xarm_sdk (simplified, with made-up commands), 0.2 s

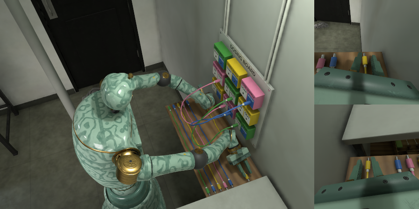R 637 -266 46, 17 -77 -62, -98 -22 0, 27. L 622 324 46, 16 78 -60, 98 -21 -1, 28. Camera 156 -826 1423, 9 65 -76, 96 -27 -11
right.set_servo_cartesian([636.6, -265.9, 45.8, -179.8, -52.0, -77.7])
right.set_gripper_position(209)
left.set_servo_cartesian([621.6, 323.7, 45.6, -178.7, -52.8, 77.1])
left.set_gripper_position(213)

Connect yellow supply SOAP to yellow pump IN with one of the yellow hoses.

right.set_servo_cartesian([637.2, -264.9, 39.2, -179.7, -51.5, -77.8])
left.set_servo_cartesian([621.3, 322.7, 38.9, -178.7, -52.8, 78.0])
